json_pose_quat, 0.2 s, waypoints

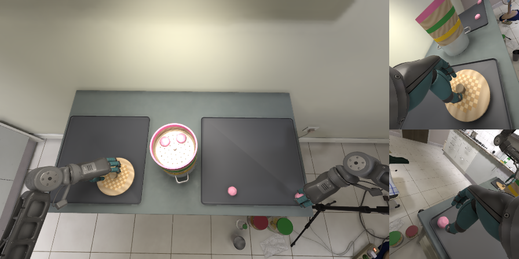R 232 -421 79, -9 -5 -99, -50 87 0, 55, tips 14 12 125, 24 82 125, 6 82 125, -10 40 66. L 315 334 75, 0 0 -100, -49 87 0, 47, tips 15 -15 124, 21 -78 125, 3 -77 125, -12 -78 122. Base. Head 0 69. Camera 216 0 818, 36 0 -93, 0 -100 0
{"right": {"position": [0.232, -0.421, 0.079], "rotation": [0.050, 0.257, -0.965, 0.013], "gripper": 0.055, "thumb": [0.014, 0.012, 0.125], "index": [0.024, 0.082, 0.125], "middle": [0.006, 0.082, 0.125], "ring": [-0.010, 0.040, 0.066]}, "left": {"position": [0.315, 0.334, 0.075], "rotation": [0.001, -0.256, 0.967, -0.001], "gripper": 0.047, "thumb": [0.015, -0.015, 0.124], "index": [0.021, -0.078, 0.125], "middle": [0.003, -0.077, 0.125], "ring": [-0.012, -0.078, 0.122]}, "base": [0.000, 0.000, 0.000], "head": [0.000, 1.200]}

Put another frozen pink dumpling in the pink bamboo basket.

{"right": {"position": [0.230, -0.429, 0.058], "rotation": [0.050, 0.257, -0.965, 0.016], "gripper": 0.056, "thumb": [0.015, 0.012, 0.125]}, "left": {"rotation": [0.003, -0.256, 0.967, -0.003], "thumb": [0.015, -0.016, 0.124], "middle": [0.004, -0.077, 0.125], "ring": [-0.013, -0.079, 0.122]}, "head": [-0.006, 1.200]}
